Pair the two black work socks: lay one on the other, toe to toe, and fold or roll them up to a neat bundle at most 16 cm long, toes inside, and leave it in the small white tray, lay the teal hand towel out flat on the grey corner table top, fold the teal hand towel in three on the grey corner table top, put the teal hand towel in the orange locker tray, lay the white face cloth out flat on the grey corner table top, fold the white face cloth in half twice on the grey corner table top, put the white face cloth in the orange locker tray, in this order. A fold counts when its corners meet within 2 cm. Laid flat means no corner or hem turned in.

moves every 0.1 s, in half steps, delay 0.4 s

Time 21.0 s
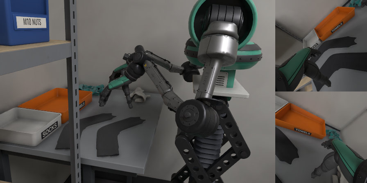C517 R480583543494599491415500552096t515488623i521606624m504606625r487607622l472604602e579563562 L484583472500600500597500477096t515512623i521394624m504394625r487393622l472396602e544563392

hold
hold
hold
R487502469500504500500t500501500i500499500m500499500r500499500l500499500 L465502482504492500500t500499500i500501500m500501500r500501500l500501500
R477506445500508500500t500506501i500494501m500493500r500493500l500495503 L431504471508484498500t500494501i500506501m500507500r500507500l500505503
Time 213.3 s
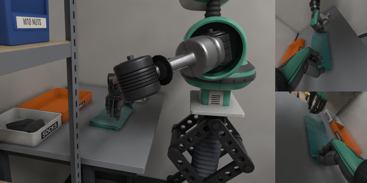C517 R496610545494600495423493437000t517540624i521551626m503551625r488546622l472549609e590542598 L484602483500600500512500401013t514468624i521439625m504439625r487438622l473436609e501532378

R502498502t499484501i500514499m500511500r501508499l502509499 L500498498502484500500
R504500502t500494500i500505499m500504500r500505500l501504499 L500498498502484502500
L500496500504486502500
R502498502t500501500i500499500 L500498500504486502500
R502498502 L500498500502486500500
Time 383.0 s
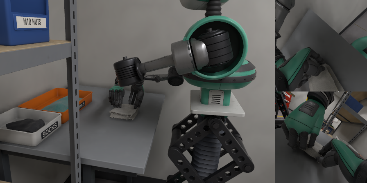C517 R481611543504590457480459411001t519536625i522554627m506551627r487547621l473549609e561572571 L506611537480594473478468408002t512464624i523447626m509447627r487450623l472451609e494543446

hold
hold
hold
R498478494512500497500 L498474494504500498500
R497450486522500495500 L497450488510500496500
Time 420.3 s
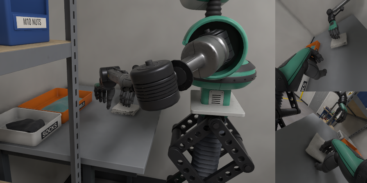C517 R496612553493597478473477406047t515516624i521578625m505578625r488579622l472580609e584568582 L473586480494597523525524406032t515477624i521429626m505429625r488429621l472427609e511533368

R500504494490500502500t500504500i500495500m500496500r500494500l500495500
R500506494490500504500t500504500i500495500m500496500r500494500l500495500
R498506494488500503500t500504500i500494500m500496500r500494500l500495500
R498506494488500503500i500494500m500496501r500494500l500495500
R500506494486500503500t500503500i500494499m500496500r500494500l500495500
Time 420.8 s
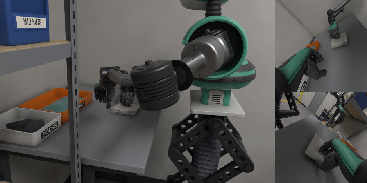C517 R495612551492596473473471408033t515522624i521570626m504570625r488569622l472570609e584569581 L473586480494597523525524406032t515477624i521429626m505429625r488429621l472427609e511533368

R500506494484500503500t500504500i500493499m500495500r500494499l500495500
R500508494480500505500i500494500m500495500r500494499l500495500
R500508496476498507500t500503500i500495500m500495500r500494500l500495500
R500508496472498507500t499503501i500494500m500495500r500495500l500495500
R500510496470500509500t499503501i500493500m500494500r500494500l500495500
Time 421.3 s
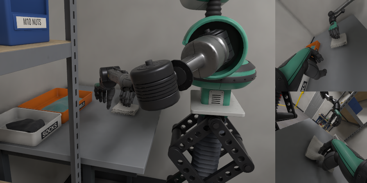C517 R495612550489592463474462411022t515527624i521563625m504565625r488561622l472563609e584570579 L473586480494597523525524406032t515477624i521429626m505429625r488429621l472427609e511533368

R500510494466500508500t499503500i500493499m500494499r500494499l500495500
R500510494472500507500t499499500i500491498m500493499r500494499l501495500
R500510494484500503500i500495498m500493499r500494499l501495500
R500508496m500493499
R500508496500500500500i499496499m500493499
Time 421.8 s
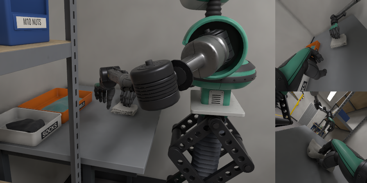C517 R494612549483581444478441422009t516533624i521557627m504559626r487554622l472554609e583574575 L473586480494597523525524406032t515477624i521429626m505429625r488429621l472427609e511533368

Rt500506499i499492498m500496498
Rt501521493i498484494m501492495
Rt503534485i498477490m501488493
Rt504536482i498476489m501487493
Ri499476489
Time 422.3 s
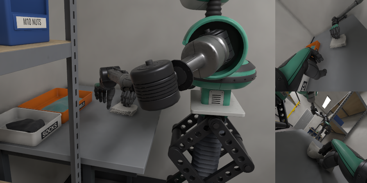C517 R494612548481574436480433429007t516533624i521556627m503554627r487549622l473549609e581576572 L473586480494597523525524406032t515477624i521429626m505429625r488429621l472427609e511533368

Rt504536482i498476488m502486493
Ri498475488
R500496498t504536482m503485493
R500478498
R498462496e509490514
R498452496 L500500500
R500450496
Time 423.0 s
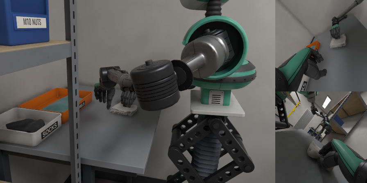C517 R494612548481574436480433429003t516536624i521554626m502554626r487549622l473549609e581576572 L473586480494597523525524406032t515477624i521429626m505429625r488429621l472427609e511533368

R500450496
R498462496
R498480498
hold
hold
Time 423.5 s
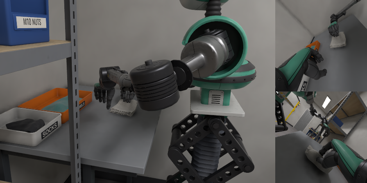C517 R494602547481575436479433428003t518535624i521553626m509553627r487547622l473549609e584574575 L473586480494597523525524406032t515477624i521429626m505429625r488429621l472427609e511533368

hold
R494470496
R486440489
R477426485500502500500
R469434481500506500500
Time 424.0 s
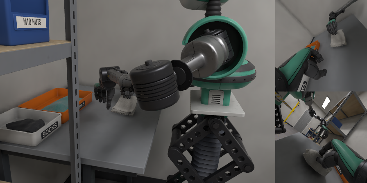C517 R494599547481574436480433428003t518535624i521553626m509553627r487547622l473549609e584574575 L473586480494597523525524406032t515477624i521429626m505429625r488429621l472427609e511533368

R459446480502518498500
R453456480502530498500
R447466480502538498500
R443470477504540498500e504500500
R439472477504540498500
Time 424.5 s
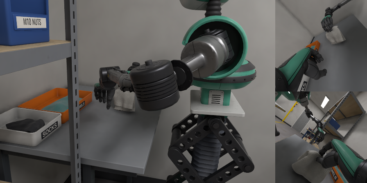C517 R488584543479575438475434429003t517535624i521553626m509553627r487547622l473549609e581572577 L473586480494597523525524406032t515477624i521429626m505429625r488429621l472427609e511533368

R437474477504540498500
R437474477504540498500
R437474477504540498500
R435476481504540498500
R431480483504540498500
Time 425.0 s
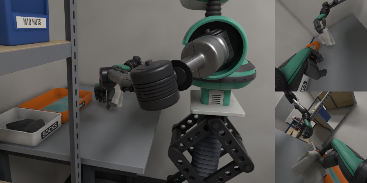C517 R474577538463577448454437438003t516535624i521553626m509554627r487547622l473549609e582572577 L473586480494597523525524406032t515477624i521429626m505429625r488429621l472427609e511533368

R420488490502540500500
R410494496502540500500
R404500500502540500500
R402504503502540500500
R402508505500540500500
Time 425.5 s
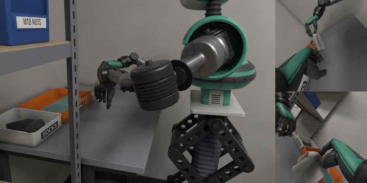C517 R457571534451580465434440455003t515535624i521552626m509554627r487548622l473549609e575572577 L473586480494597523525524406032t515477624i521429626m505429625r488429621l472427609e511533368

R400508505500542500500e424516406
R400508503502542498500e422506404
R402508503502540498500e421486424
R402510503502540498500e422468446
R400508505504540500500i498477489e420452454
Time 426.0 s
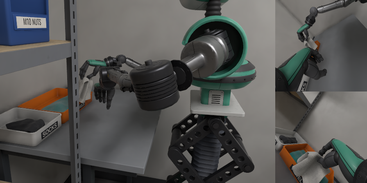C517 R432571536443580483423440480003t514535624i521552626m509554627r487548622l473549609e558575564 L473586480494597523525524406032t515477624i521429626m505429625r488429621l472427609e511533368

R400506503504540500500e414438452
R408504504502538500500t507537481e416428452
R440502501502526500500e446448465
Re479478485
hold
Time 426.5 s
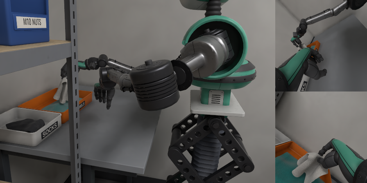C517 R406573538441581504419441507003t513535624i521551626m509554627r487548622l473549609e537570548 L473586480494597523525524406032t515477624i521429626m505429625r488429621l472427609e511533368

hold
hold
hold
R500502498
R500502498
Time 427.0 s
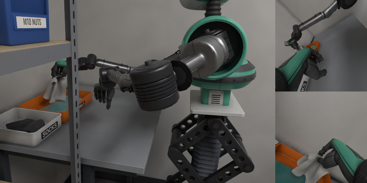C517 R396573539443581513421441519002t513535624i521550626m510554627r487549622l473549609e526560541 L473586480494597523525524406032t515477624i521429626m505429625r488429621l472427609e511533368

hold
hold
hold
hold
hold
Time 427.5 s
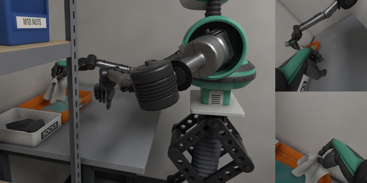C517 R396574539443581513421441518002t513535624i521550626m510554627r487549622l473549609e526560541 L473586480494597523525524406032t515477624i521429626m505429625r488429621l472427609e511533368

hold
hold
hold
hold
hold
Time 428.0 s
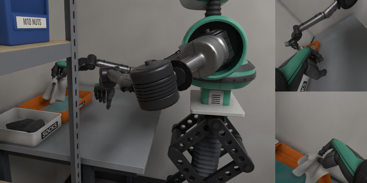C517 R396574539443581513421441518002t513535624i521550626m510554627r487549622l473549609e526560541 L473586480494597523525524406032t515477624i521429626m505429625r488429621l472427609e511533368

hold
hold
hold
hold
hold
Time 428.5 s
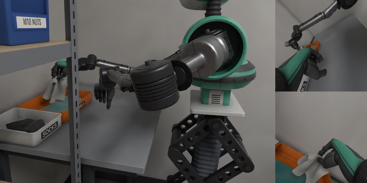C517 R396574539443581513421441518002t513535624i521550626m510554627r487549622l473549609e526560541 L473586480494597523525524406032t515477624i521429626m505429625r488429621l472427609e511533368

hold
hold
hold
hold
hold
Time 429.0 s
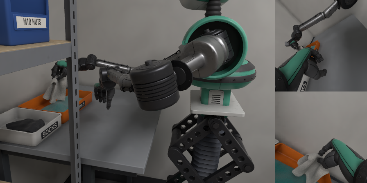C517 R396574539443581513421441518002t513535624i521550626m510554627r487549622l473549609e526560541 L473586480494597523525524406032t515477624i521429626m505429625r488429621l472427609e511533368

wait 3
R473500513502500504500
R449502524502500508500
R447504526502500508500
R461506518502500506500e467440486
R467506517502502506500e465428480
R477508513502500506500e467426474
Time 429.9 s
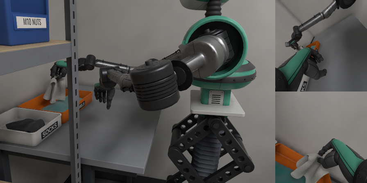C517 R392574541441580514422440518002t513535624i521551626m510554627r487549622l473549609e525559541 L473586480494597523525524406032t515477624i521429626m505429625r488429621l472427609e511533368

R496522502e489474487
R514534493e514530509
R527540483e531568525
R535536476e539572528
R539536472
